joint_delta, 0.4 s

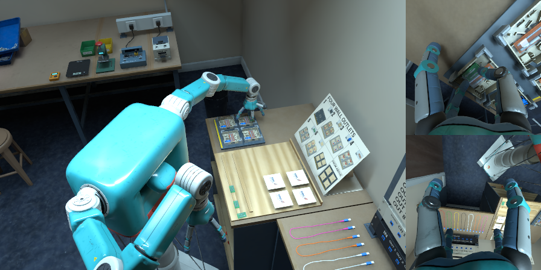R joints 96 53 -49 103 113 -115 -11, 382 -172 1314, 0 0 -100, 0 100 0, 126, tips 0 -73 123, 72 0 123, 0 72 123, -72 0 123. L joints -13 76 -11 43 -82 65 -106, 142 811 871, -1 0 -100, 60 -80 -1, 26, tips 0 19 123, 75 0 122, 0 -21 123, -75 0 121. Torso joints 568. Base. Camera 682 -598 2170, -38 62 -69, 88 47 -7

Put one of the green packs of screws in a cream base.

L518486490479492496490486t500489495i500500500m500516493r500500500 B500500500
